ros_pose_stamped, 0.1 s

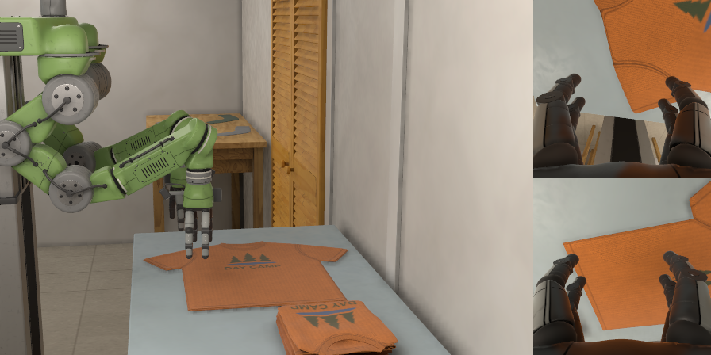R 358 -212 895, -1 0 -100, 15 99 0, 114, tips 18 -66 148, 18 64 150, -18 64 150, -18 -64 150. L 333 88 877, -1 0 -100, 15 -99 0, 114, tips 18 66 148, 18 -64 149, -18 -64 149, -18 64 149. Base. Camera 249 -1952 1425, 15 97 -21, 99 -15 0
right_pose: {position: {x: 0.3576, y: -0.2125, z: 0.8955}, orientation: {x: -0.074, y: -0.997, z: -0.001, w: 0.004}}
right_gripper: {position: 0.1136}
right_thumb: {thumb_x: 0.0184, thumb_y: -0.0659, thumb_z: 0.1485}
right_index: {index_x: 0.0184, index_y: 0.0637, index_z: 0.1495}
right_middle: {middle_x: -0.0184, middle_y: 0.0637, middle_z: 0.1495}
right_ring: {ring_x: -0.0184, ring_y: -0.0637, ring_z: 0.1495}
left_pose: {position: {x: 0.3332, y: 0.0876, z: 0.8771}, orientation: {x: -0.997, y: -0.073, z: 0.003, w: 0.000}}
left_gripper: {position: 0.1136}
left_thumb: {thumb_x: 0.0184, thumb_y: 0.0659, thumb_z: 0.1484}
left_index: {index_x: 0.0184, index_y: -0.0636, index_z: 0.1494}
left_middle: {middle_x: -0.0184, middle_y: -0.0636, middle_z: 0.1494}
left_ring: {ring_x: -0.0184, ring_y: 0.0636, ring_z: 0.1494}
base: {forward: 0.0000, left: 0.0000, turn_left: 0.000}

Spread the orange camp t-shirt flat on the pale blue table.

right_pose: {position: {x: 0.3746, y: -0.2200, z: 0.8924}, orientation: {x: -0.122, y: -0.993, z: 0.000, w: -0.002}}
right_gripper: {position: 0.1090}
right_thumb: {thumb_x: 0.0184, thumb_y: -0.0655, thumb_z: 0.1486}
right_index: {index_x: 0.0184, index_y: 0.0641, index_z: 0.1492}
right_middle: {middle_x: -0.0184, middle_y: 0.0641, middle_z: 0.1492}
right_ring: {ring_x: -0.0184, ring_y: -0.0641, ring_z: 0.1492}
left_pose: {position: {x: 0.3523, y: 0.0879, z: 0.8750}, orientation: {x: -0.993, y: -0.122, z: 0.000, w: 0.002}}
left_gripper: {position: 0.1090}
left_thumb: {thumb_x: 0.0184, thumb_y: 0.0656, thumb_z: 0.1485}
left_index: {index_x: 0.0184, index_y: -0.0636, index_z: 0.1486}
left_middle: {middle_x: -0.0184, middle_y: -0.0636, middle_z: 0.1486}
left_ring: {ring_x: -0.0184, ring_y: 0.0636, ring_z: 0.1486}
